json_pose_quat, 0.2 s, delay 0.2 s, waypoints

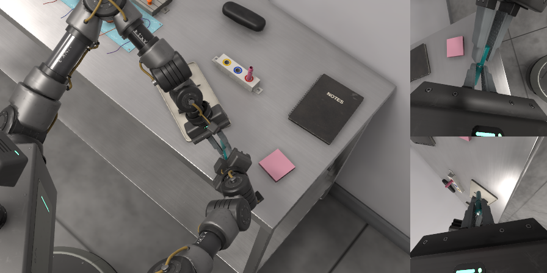R 585 241 966, -2 81 -59, -50 -52 -69, 14. L 580 275 950, 50 -32 -80, -86 -32 -41, 14. Camera 408 -462 2326, 8 49 -87, 100 -7 5
{"right": {"position": [0.585, 0.241, 0.966], "rotation": [0.436, -0.862, 0.228, 0.125], "gripper": 0.014}, "left": {"position": [0.580, 0.275, 0.950], "rotation": [0.030, -0.749, 0.584, -0.311], "gripper": 0.014}}

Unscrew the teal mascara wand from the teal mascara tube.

{"right": {"position": [0.585, 0.240, 0.967], "rotation": [0.454, -0.888, -0.066, -0.024], "gripper": 0.000}, "left": {"position": [0.580, 0.275, 0.949], "rotation": [0.027, -0.753, 0.581, -0.307], "gripper": 0.000}}
